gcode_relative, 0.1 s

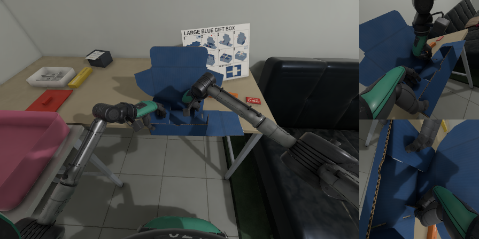R 590 -40 857, 21 -41 -89, 59 77 -22, 0, tips 15 38 123, 20 51 125, 4 50 123, -12 52 120, -29 40 105. L 488 120 878, 15 -24 -96, -82 51 -26, 54, tips 16 -13 124, 21 -81 125, 4 -81 125, -13 -80 121, -28 -81 109. Base. Head 3 45. Camera 114 5 1332, 65 4 -76, 6 -100 0

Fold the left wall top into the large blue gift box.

T2 G91 G1 X-0.7 Y-1.1 Z-2.2 A-2.0 B5.4 C-0.8 S48.9
